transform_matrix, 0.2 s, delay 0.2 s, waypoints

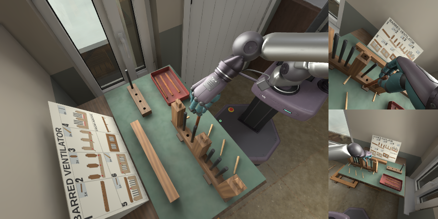R 536 -141 216, 9 -3 -100, 97 -22 9, 3, tips 16 40 124, 21 57 124, 3 58 123, -10 40 66, -21 39 59. Base. Camera 812 0 707, -33 -42 -85, -72 69 -6
matrix: 0.217 0.972 0.089 0.536 0.976 -0.215 -0.027 -0.141 -0.007 0.093 -0.996 0.216; gripper: 0.003; thumb: 0.016 0.040 0.124; index: 0.021 0.057 0.124; middle: 0.003 0.058 0.123; ring: -0.010 0.040 0.066; little: -0.021 0.039 0.059
base: 0.000 0.000 0.000

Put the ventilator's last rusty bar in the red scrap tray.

matrix: 0.265 0.961 0.085 0.481 0.964 -0.263 -0.026 -0.215 -0.003 0.089 -0.996 0.217; gripper: 0.000; thumb: 0.016 0.049 0.121; index: 0.021 0.053 0.122; middle: 0.004 0.054 0.121; ring: -0.009 0.040 0.066; little: -0.021 0.039 0.060
